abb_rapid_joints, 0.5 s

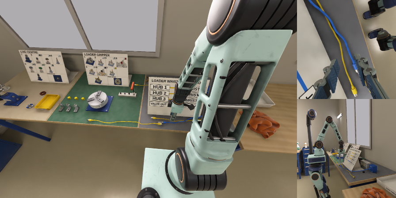R joints -5 21 -5 139 3 21 -88, 343 1 934, 0 -1 -100, -100 9 0, 36. Torso joints 430. Base. Camera -5 141 1560, 62 5 -79, 8 -100 0
MoveAbsJ [-5.1,20.9,-4.9,138.6,3.5,20.8,-87.9], vmax, fine, tool0;
g_MoveTo 35.9;
Set_torso [430.3];
Set_base [0.0,0.0,0.0];

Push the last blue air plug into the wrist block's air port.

MoveAbsJ [-11.2,22.2,-2.2,140.1,1.3,18.1,-86.1], vmax, fine, tool0;
